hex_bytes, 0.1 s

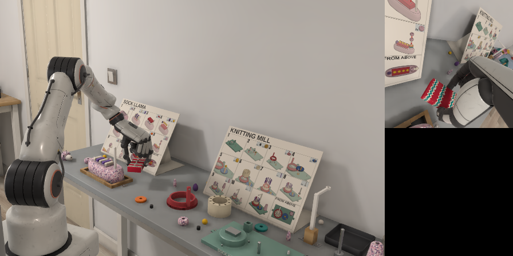R -209 634 1596, 0 100 -2, 99 -1 -10, 31, tips 22 29 177, 22 100 178, 9 62 92, -14 58 82, -30 58 74. Base. Camera 1552, 1 29 96, 100 -3 0

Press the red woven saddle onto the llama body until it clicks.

9227CA7C080C7FB72DE2280080080080080080080081A7FA8068107FC7FC8087F4800800800
